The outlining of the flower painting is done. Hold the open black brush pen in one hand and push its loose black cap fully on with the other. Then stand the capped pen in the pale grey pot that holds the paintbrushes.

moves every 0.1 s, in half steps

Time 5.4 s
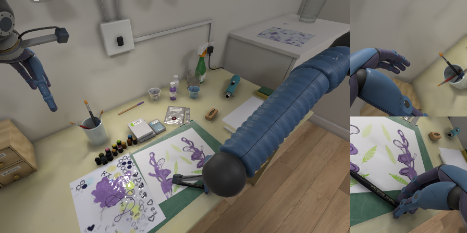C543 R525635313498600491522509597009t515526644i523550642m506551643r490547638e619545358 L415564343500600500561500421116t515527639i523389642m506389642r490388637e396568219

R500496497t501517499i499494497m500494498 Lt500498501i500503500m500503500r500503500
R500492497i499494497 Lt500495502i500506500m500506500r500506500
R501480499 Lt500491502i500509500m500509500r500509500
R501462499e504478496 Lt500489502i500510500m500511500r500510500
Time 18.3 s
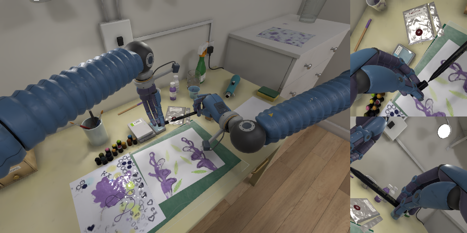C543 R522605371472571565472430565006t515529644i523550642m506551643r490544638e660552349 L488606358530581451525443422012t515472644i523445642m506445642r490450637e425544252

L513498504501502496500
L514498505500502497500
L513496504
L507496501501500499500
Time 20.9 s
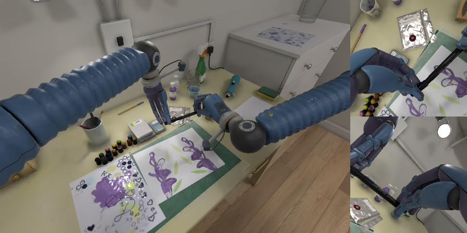C543 R522605371472571565472430565006t515529644i523550642m506551643r490544638e660552349 L493606361531581450524443421012t515472644i523445642m506445642r490450637e429545255

hold
L503496497499496504500
L504494498496492507500
L506494497496490510500
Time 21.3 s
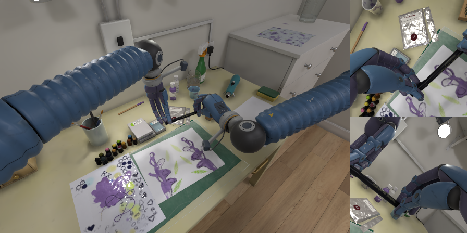C543 R522605371472571565472430565006t515529644i523550642m506551643r490544638e660552349 L494606361530581450529442423012t515472644i523445642m506445642r490450637e430543256

L506494497496492510500
L504494498496494507500
L506494500497496506500
L506496500
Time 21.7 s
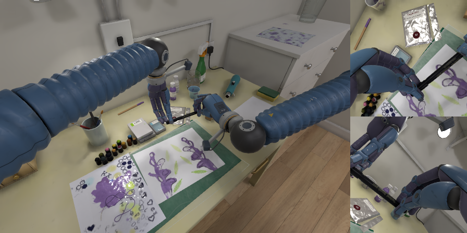C543 R522605371472571565472430565006t515529644i523550642m506551643r490544638e660552349 L495605361527582449535442426012t515472644i523445642m506445642r490450637e433541257

L506496500500498503500
hold
hold
hold
Lt501496500i499502499m500501499
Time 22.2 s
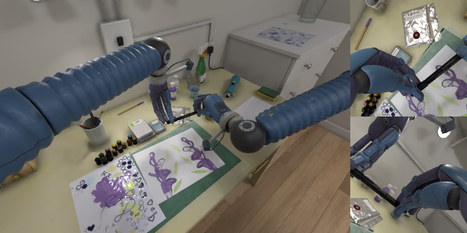C543 R522605371472571565472430565006t515529644i523550642m506551643r490544638e660552349 L495605361527582449536443426012t515472644i523445642m506445642r490450637e434540258

Lt501500500i500501500m500501500
Lt500501500i500499500m500499500r500499500
hold
Lt500501500i500499500m500498500r500498500
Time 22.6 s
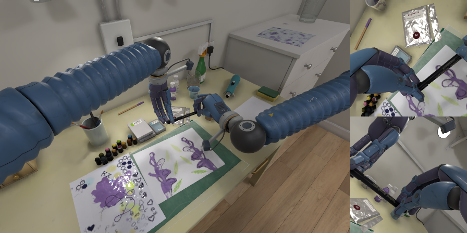C543 R522605371472571565472430565006t515529644i523550642m506551643r490544638e660552349 L495605361527582449536443426015t515473644i523444642m506443642r490449637e434540258

Lt500501500i500498500m500498500r500498500
Lt500505500i500495500m500495500r500494500
Lt500505500i500495500r500491500
Lr500491500
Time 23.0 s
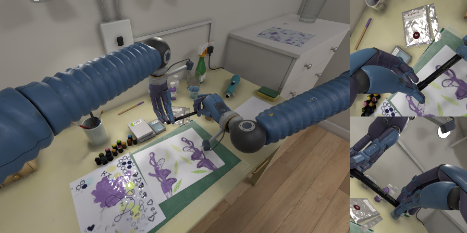C543 R522605371472571565472430565006t515529644i523550642m506551643r490544638e660552349 L495605361527582449536443426024t515477644i523439642m506439642r490441637e434540258

hold
L500496494504498501500
L501496493513496501500t500501500
L500494492521494503500e479486481
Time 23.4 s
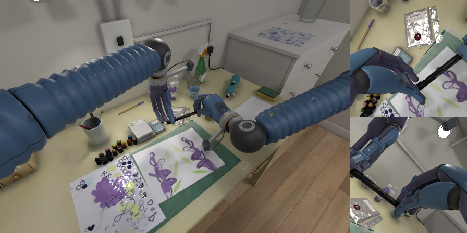C543 R522605371472571565472430565006t515529644i523550642m506551643r490544638e660552349 L495606361528585455538448424025t515478644i523438642m506438642r490438637e432540256

L501496490527492506500
L502496489530490506500
L504502487531488507500
L502498489531488507500
